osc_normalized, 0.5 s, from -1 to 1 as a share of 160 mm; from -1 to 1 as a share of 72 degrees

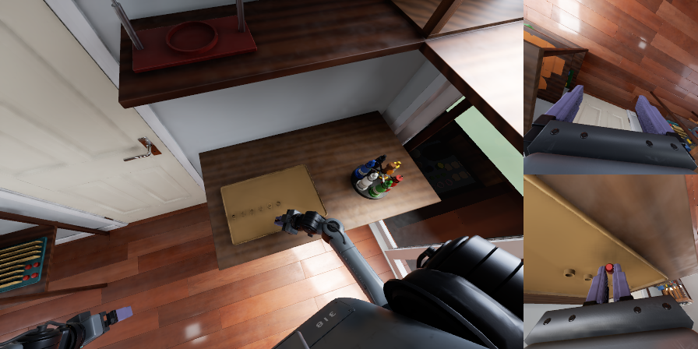R 314 -186 42, 42 35 -83, -64 77 0, 14. L 301 438 252, 0 0 -100, 0 100 0, 94. Base. Head -31 66. Camera 211 -31 942, 35 -22 -91, -52 -85 0

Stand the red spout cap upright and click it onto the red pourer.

[0.126, -0.017, 0.032, -0.088, 0.146, -0.230, 0.99, 0.000, 0.000, 0.000, 0.000, 0.000, 0.000, -1.00, 0.000, 0.000, 0.000, 0.000, 0.000]
